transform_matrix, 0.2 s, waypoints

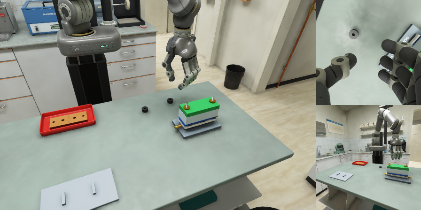R 494 331 149, 1 1 -100, 86 51 1, 40, tips 0 -33 176, 30 30 178, 0 31 178, -30 31 178. Base. Camera 1121 -7 545, -74 30 -60, 36 93 2
matrix: -0.513 0.858 0.006 0.494 0.858 0.513 0.006 0.331 0.002 0.009 -1.000 0.149; gripper: 0.040; thumb: 0.000 -0.033 0.176; index: 0.030 0.030 0.178; middle: 0.000 0.031 0.178; ring: -0.030 0.031 0.178
base: 0.000 0.000 0.000

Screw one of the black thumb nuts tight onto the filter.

matrix: -0.635 0.773 0.002 0.469 0.773 0.635 -0.002 0.326 -0.003 0.000 -1.000 0.113; index: 0.030 0.031 0.179; middle: 0.000 0.030 0.178; ring: -0.030 0.030 0.178
